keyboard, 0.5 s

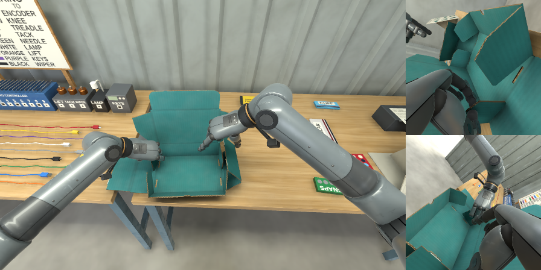R 50 446 389, -6 96 26, -100 -6 -5, 70, tips 17 -13 122, 29 104 124, 6 44 75, -13 41 67. L -180 570 439, 4 84 54, -100 4 1, 0, tips 17 -36 107, 24 -50 109, 6 -45 63, -14 -43 56. Base. Head 0 46. Camera 627, 0 72 70, 100 0 0

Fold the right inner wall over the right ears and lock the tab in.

R> a31 f40 w11 i14 x26 thumb 0 19 -3 index -2 -16 0
